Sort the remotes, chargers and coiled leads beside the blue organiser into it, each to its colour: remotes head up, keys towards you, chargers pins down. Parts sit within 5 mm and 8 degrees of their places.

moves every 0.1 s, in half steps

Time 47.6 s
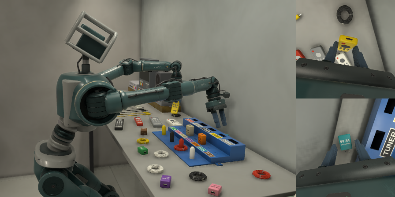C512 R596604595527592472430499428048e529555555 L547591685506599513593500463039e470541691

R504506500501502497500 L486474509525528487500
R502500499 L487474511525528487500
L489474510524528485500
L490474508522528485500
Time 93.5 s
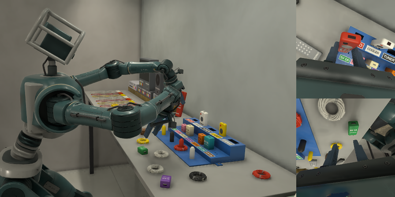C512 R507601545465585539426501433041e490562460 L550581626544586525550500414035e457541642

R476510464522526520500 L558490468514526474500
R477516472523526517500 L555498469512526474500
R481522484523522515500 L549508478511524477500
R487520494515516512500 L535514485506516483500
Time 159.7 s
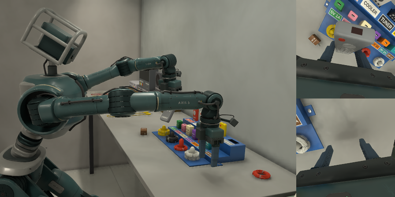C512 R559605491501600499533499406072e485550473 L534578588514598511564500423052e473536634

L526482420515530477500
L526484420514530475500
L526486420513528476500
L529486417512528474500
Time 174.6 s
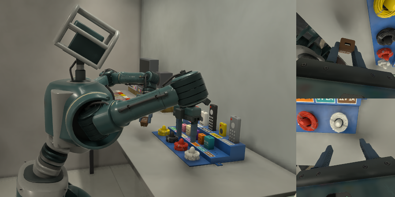C512 R543594516502600501556499417072e533533444 L503597583489594469594501467032e449554649

R500478385e458516392 L548482433529524487500
R501482387e454526398 L550484434527524486500
R502482389e447530402 L555488435527524486500
R500484389e443536408 L557492436528526483500
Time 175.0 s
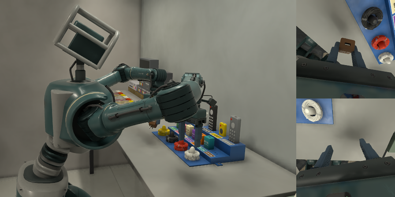C512 R543590493502600500556499417072e523538422 L514594569495599491587500451032e470545637

R501486397e445540420 L560492437528526483500
R501488410e451538437 L563492439525526482500
R501492427e459532453 L567494439525524480500
R500494453 L568498441522524479500
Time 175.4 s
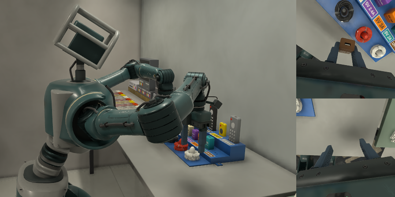C512 R543588475502600500556499417072e513546408 L528593556507599510577501436032e485538619

R501496478500500500500 L568498443521526477500
L571500444521526477500
R500500500 L574502445521526475500
L576506446520526473500
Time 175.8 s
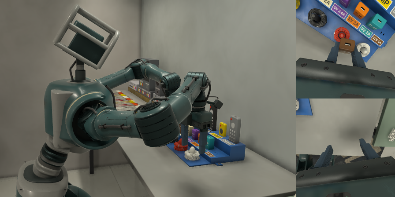C512 R543587474502600500556499417072e511548406 L542593545526594522564500423032e494536602

L581508447518526474500
L582510451517526472500
L583514454515524471500
L585518460513524472500
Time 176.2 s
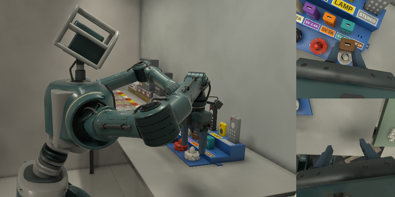C512 R543587474502600500556499417072e511547406 L560595534548584527549500413032e499537587

L588524467513526472500
L582528478511524472500
L567532492509520478500
L549528501505514483500
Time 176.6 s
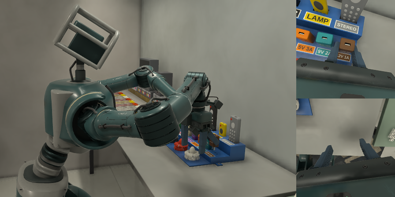C512 R543587474502600500556499417072e511547406 L575601531565572525535500406032e501542579

L525516506501508491500
hold
L501498502500500500500
L500500500
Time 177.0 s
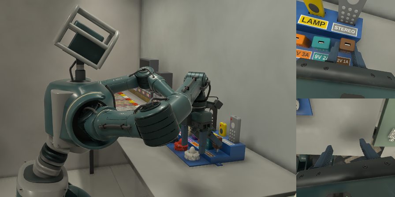C512 R543587474502600500556499417072e511547406 L577602531568570523533500406032e502543580

L500500500
L498502501
L498506501
L500510500
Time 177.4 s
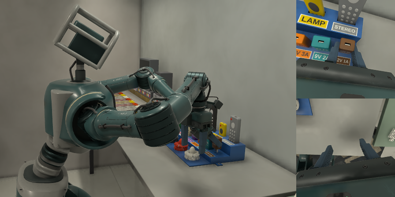C512 R543587474502600500556499417072e511547406 L577603531568570523533500406032e502543580

L500512500
L500512500
L500512500
L500512500
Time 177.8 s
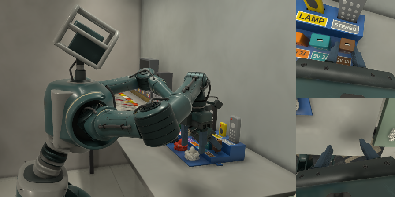C512 R543587474502600500556499417072e511548406 L577606531568570523533500406032e502545579

L500512500
L500512500
L500512500
L500510500
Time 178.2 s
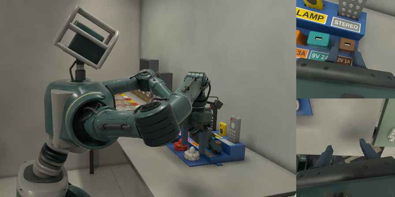C512 R543587474502600500556499417072e511548406 L577608531568570523533500406032e503546579

hold
hold
hold
L500500500500500500510
L500500500500500500507
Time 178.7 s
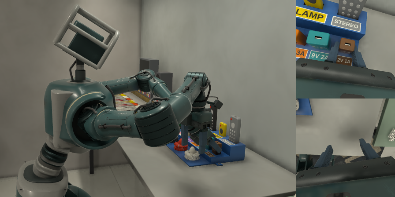C512 R543587474502600500556499417072e511547406 L577608531568570523533500406038e503546579

hold
hold
L495496498
L485484495
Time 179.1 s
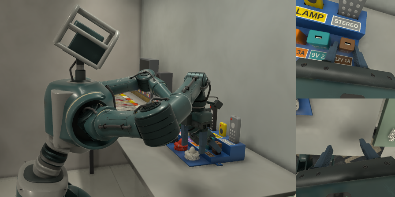C512 R543587474502600500556499417072e511548406 L576608531568570523533500406039e503546579

L475468494
L467452497
L464440511
L459436534
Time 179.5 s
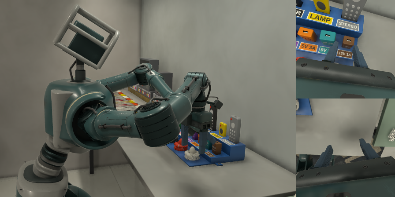C512 R543587474502600500556499417072e511548406 L569597532568570523533500406039e500539582

L457436556
L454444572
L453454581
L455464587
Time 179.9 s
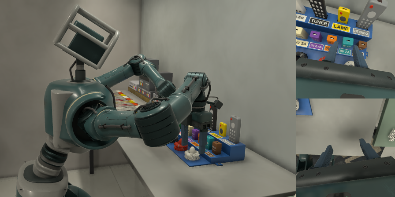C512 R543587474502600500556499417072e511548406 L559586547568570523533499405039e493530598

L457470592
L459474596e439478584
L457478597
L459480596
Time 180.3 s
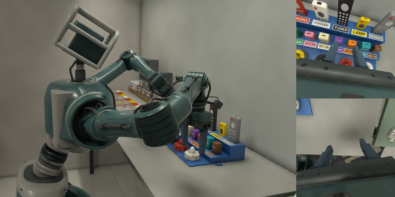C512 R543587474502600500556499417072e511548406 L550581566568570523533499405039e480526616

L461486597
L462490599
L463494595
L467498585
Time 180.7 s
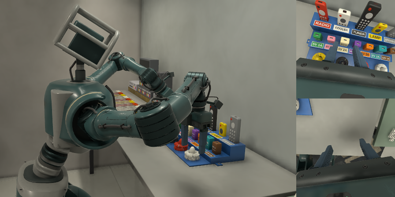C512 R543587474502600500556499417072e511548406 L542579586568570523533499406039e464529633

L471504572
L478512557
L487514539
L495510517
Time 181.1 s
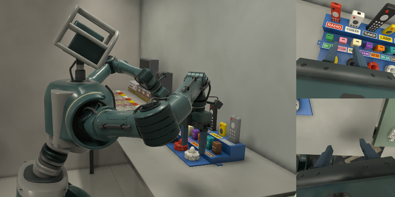C512 R543587474502600500556499417072e511548406 L538581597568570523533500406039e453534641

L500504504e497496499
hold
hold
hold
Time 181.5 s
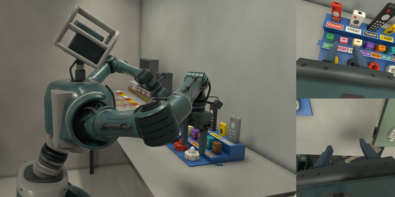C512 R543587474502600500556499417072e511547406 L538581597568570523533500406039e453534641

hold
hold
hold
hold
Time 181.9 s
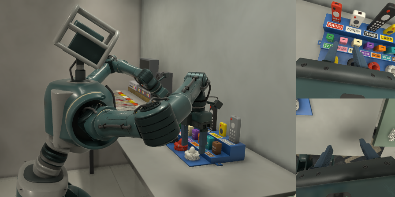C512 R543587474502600500556499417072e511547406 L538581597568570524533500406039e453534641

hold
hold
hold
hold
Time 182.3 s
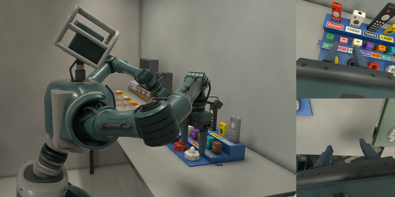C512 R543587474502600500556499417072e511547406 L538581597568570524533500406039e453534641

done
